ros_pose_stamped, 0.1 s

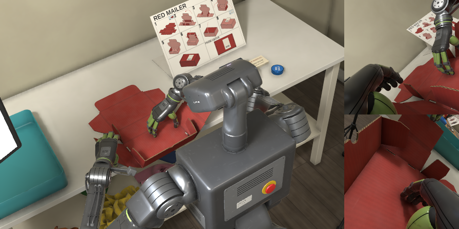R 559 -57 17, 1 1 -100, 9 100 1, 80, tips 16 0 124, 21 95 125, 2 96 125, -12 95 122, -28 96 107. L 488 183 111, 49 -32 -81, -68 44 -58, 82, tips 15 3 124, 21 -94 125, 4 -95 125, -12 -95 122, -28 -95 106. Base. Camera -656 511 1391, 64 -32 -69, -52 -85 -9
right_pose: {position: {x: 0.5592, y: -0.0567, z: 0.0167}, orientation: {x: 0.044, y: 0.999, z: 0.004, w: 0.004}}
right_gripper: {position: 0.0803}
right_thumb: {thumb_x: 0.0156, thumb_y: -0.0001, thumb_z: 0.1243}
right_index: {index_x: 0.0205, index_y: 0.0945, index_z: 0.1254}
right_middle: {middle_x: 0.0022, middle_y: 0.0958, middle_z: 0.1250}
right_ring: {ring_x: -0.0124, ring_y: 0.0948, ring_z: 0.1216}
right_little: {little_x: -0.0282, little_y: 0.0959, little_z: 0.1067}
left_pose: {position: {x: 0.4878, y: 0.1831, z: 0.1112}, orientation: {x: -0.454, y: 0.837, z: -0.268, w: 0.145}}
left_gripper: {position: 0.0820}
left_thumb: {thumb_x: 0.0155, thumb_y: 0.0026, thumb_z: 0.1241}
left_index: {index_x: 0.0210, index_y: -0.0941, index_z: 0.1249}
left_middle: {middle_x: 0.0043, middle_y: -0.0946, middle_z: 0.1255}
left_ring: {ring_x: -0.0124, ring_y: -0.0949, ring_z: 0.1215}
left_little: {little_x: -0.0279, little_y: -0.0953, little_z: 0.1064}
base: {forward: 0.0000, left: 0.0000, turn_left: 0.000}

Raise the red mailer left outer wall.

right_pose: {position: {x: 0.5564, y: -0.0583, z: 0.0054}, orientation: {x: 0.043, y: 0.999, z: -0.012, w: -0.002}}
right_gripper: {position: 0.0839}
right_thumb: {thumb_x: 0.0150, thumb_y: -0.0002, thumb_z: 0.1243}
right_index: {index_x: 0.0204, index_y: 0.0944, index_z: 0.1254}
right_middle: {middle_x: 0.0037, middle_y: 0.1018, middle_z: 0.1260}
right_ring: {ring_x: -0.0124, ring_y: 0.0947, ring_z: 0.1216}
right_little: {little_x: -0.0281, little_y: 0.0960, little_z: 0.1068}
left_pose: {position: {x: 0.4915, y: 0.1436, z: 0.1386}, orientation: {x: -0.380, y: 0.880, z: -0.262, w: 0.112}}
left_gripper: {position: 0.0790}
left_thumb: {thumb_x: 0.0154, thumb_y: -0.0004, thumb_z: 0.1242}
left_middle: {middle_x: 0.0041, middle_y: -0.0951, middle_z: 0.1254}
left_ring: {ring_x: -0.0125, ring_y: -0.0955, ring_z: 0.1216}
left_little: {little_x: -0.0279, little_y: -0.0961, little_z: 0.1068}
base: {forward: -0.0001, left: -0.0001, turn_left: 0.000}
